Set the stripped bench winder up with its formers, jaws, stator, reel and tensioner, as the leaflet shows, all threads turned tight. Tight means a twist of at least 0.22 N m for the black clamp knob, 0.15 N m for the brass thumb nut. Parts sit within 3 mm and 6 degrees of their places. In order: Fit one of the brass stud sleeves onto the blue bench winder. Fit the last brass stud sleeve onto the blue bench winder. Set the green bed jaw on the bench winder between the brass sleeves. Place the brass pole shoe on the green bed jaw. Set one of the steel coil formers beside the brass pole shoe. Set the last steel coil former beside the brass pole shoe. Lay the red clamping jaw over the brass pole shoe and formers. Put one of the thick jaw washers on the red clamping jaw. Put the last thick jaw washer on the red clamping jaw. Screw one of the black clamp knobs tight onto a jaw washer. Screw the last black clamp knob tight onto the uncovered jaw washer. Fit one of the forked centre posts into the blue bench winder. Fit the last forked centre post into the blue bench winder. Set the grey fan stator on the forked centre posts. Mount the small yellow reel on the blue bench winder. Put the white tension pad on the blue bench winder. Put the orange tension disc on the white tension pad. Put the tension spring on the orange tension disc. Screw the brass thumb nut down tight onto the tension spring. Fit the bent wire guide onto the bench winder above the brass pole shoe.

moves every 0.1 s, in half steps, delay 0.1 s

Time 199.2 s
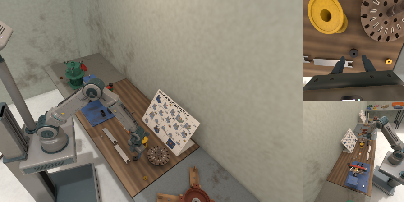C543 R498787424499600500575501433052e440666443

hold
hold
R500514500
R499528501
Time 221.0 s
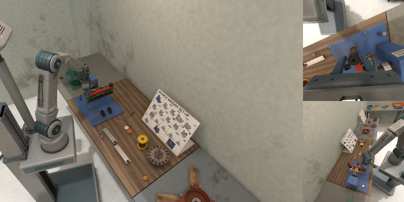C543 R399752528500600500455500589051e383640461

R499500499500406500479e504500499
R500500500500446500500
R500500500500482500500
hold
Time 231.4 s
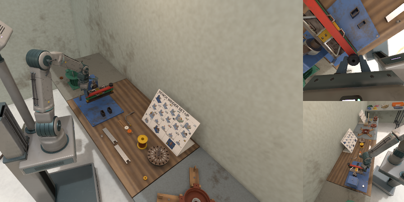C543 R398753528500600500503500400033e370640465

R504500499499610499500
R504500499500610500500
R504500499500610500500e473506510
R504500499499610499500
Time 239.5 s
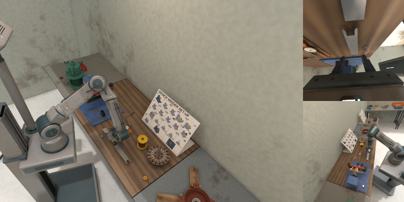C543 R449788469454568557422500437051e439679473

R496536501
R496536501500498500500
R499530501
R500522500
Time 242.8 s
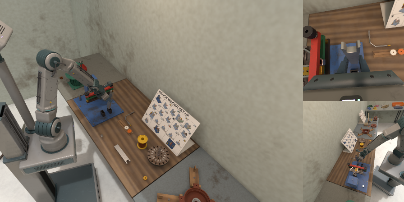C543 R442762528537586536562506422031e380642468

R500514506506502497500
hold
hold
hold
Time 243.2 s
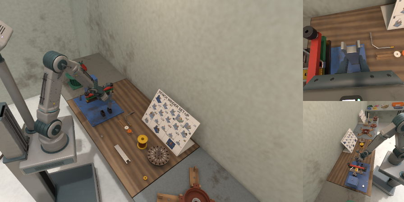C543 R442764529540583538561507421031e388643466

hold
R500504500
R500508500501500499500
R503510500
R501510499
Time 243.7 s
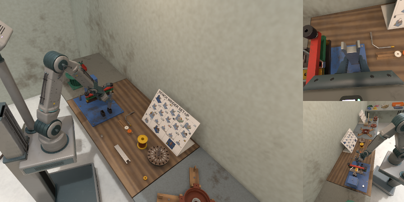C543 R442765529540583539561507421031e390643466

R500508500
R500506500
R503504500
R504502499
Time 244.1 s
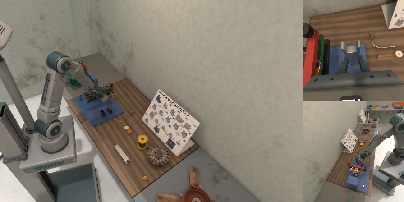C543 R442767529540583539561507421031e392644467

R507500499
hold
R506500500
R503502500500502494500
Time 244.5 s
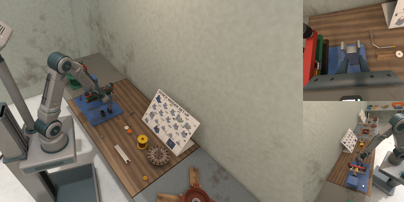C543 R443768529539584539561508421031e393644467

R496506499503500486500e513504501
R489508497505500477500
R484506496505500477500
R484506496504500482500
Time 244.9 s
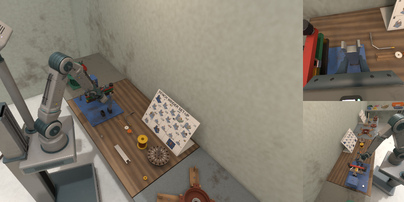C543 R441768529546579540562504421031e395645467

R489504497503500489500
R494502497
hold
hold
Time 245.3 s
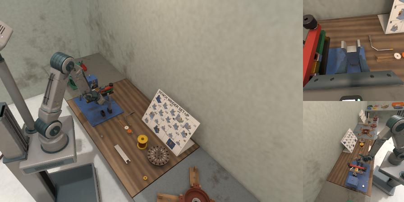C543 R439769528553573542562500421031e395646470

R499516499
R499532499
R499538499
R500532500
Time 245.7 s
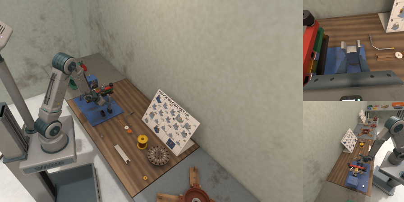C543 R439773528553573542562500421031e398648472

R500518500
R500506500
hold
hold
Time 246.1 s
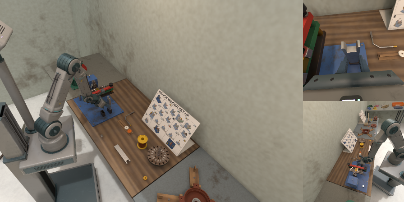C543 R439777528553573542562500421031e400651476

R500502500500500500510
hold
hold
hold
R493488493
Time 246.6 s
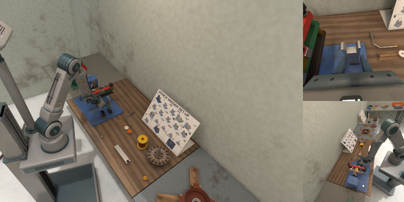C543 R439778528553573542562500421041e400651476

R479470482
R467450473
R464436471501504501500
R480442469501510504509
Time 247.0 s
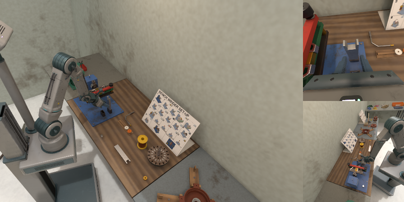C543 R435772525553573542562500421041e395647470

R508464463500514506500
R536488449502520510500
R557504424504528516500
R570514406506536525500
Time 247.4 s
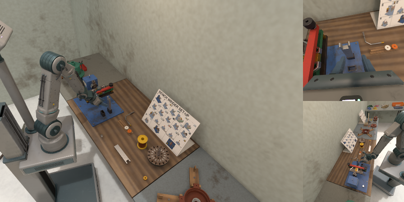C543 R436763517554575537553504415050e388640460

R574522396507540535500
R568524402510538541500
R556522415510534541500
R547520423508530541500
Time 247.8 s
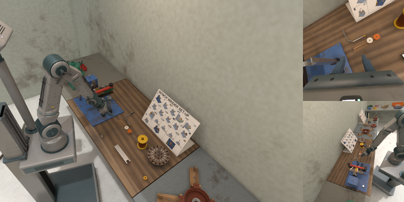C543 R452768494541587528522520405050e399640448

R544520426509528545500
R546518425510528549500
R549518416513530555500
R551520410513534563500
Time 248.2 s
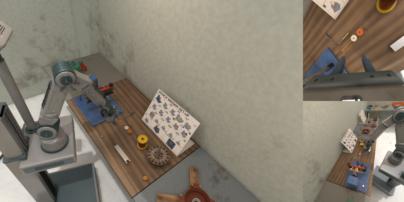C543 R460772480519594527497529404050e409642439

R554522405515536571500
R557524402515538573500
R557524402514538569500
R560526402512538565500
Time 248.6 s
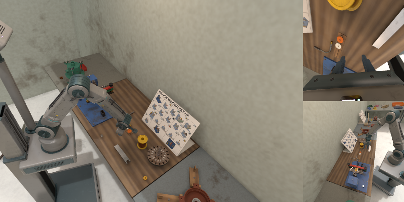C543 R472776461481591537458527413050e429654429

R557528407511536558500
R554530416509532548500
R542530437505526535500
R524534464502520524500
